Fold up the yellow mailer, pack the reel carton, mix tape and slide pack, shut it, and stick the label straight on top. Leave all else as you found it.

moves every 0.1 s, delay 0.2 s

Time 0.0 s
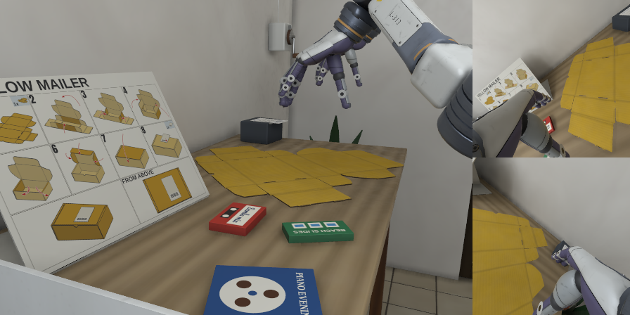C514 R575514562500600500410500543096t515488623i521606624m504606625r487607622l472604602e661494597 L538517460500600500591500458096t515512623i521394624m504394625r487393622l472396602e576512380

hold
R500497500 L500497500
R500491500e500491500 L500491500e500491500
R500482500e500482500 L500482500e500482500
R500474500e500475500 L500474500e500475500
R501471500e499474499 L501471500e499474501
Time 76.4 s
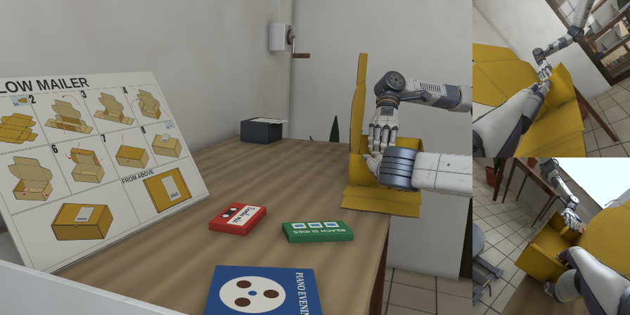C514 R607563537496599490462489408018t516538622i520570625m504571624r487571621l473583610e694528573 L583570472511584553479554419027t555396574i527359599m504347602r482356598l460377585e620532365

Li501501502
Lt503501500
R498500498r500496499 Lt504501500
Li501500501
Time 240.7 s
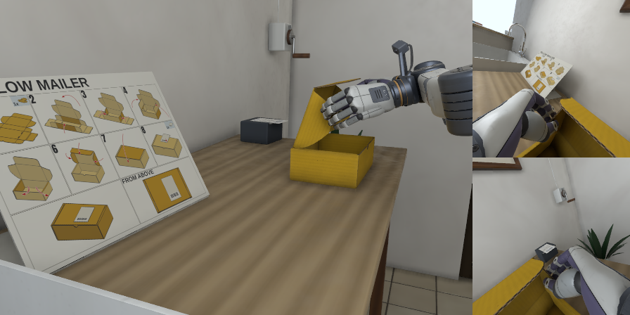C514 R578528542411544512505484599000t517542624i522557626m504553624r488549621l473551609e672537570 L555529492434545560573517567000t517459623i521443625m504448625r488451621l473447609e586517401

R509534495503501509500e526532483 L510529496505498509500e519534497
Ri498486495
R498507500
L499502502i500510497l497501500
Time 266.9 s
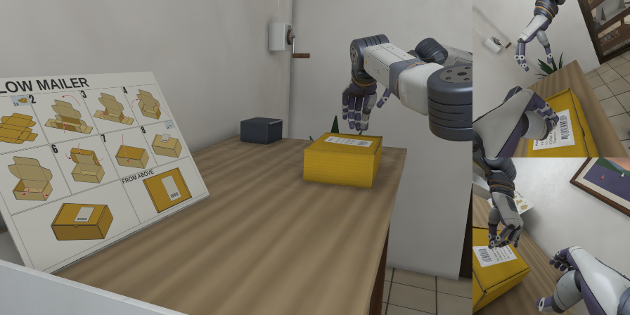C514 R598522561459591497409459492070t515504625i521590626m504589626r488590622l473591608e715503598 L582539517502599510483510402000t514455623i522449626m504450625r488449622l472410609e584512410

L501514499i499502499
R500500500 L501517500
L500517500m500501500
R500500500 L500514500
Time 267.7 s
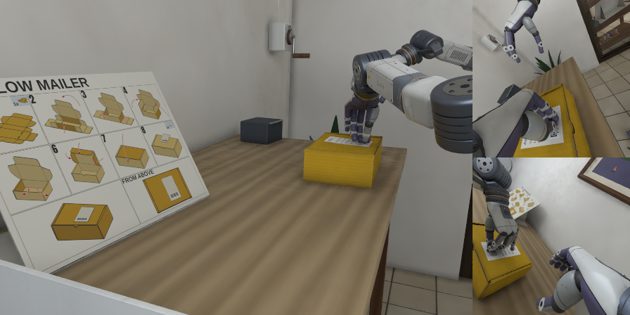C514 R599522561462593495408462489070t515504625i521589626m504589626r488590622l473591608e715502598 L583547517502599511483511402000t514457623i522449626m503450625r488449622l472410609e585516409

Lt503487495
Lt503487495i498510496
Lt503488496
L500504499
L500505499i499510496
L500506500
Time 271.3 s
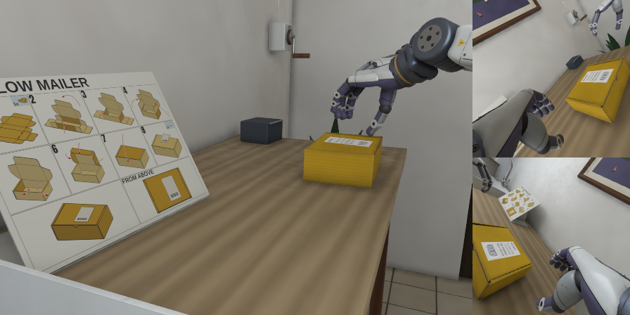C514 R599522561463593495408462489070t515504625i521589626m504589626r488590622l473591608e715502598 L560526459480593531550537422050t515486625i521421625m504421625r487420622l472418610e611500348

done
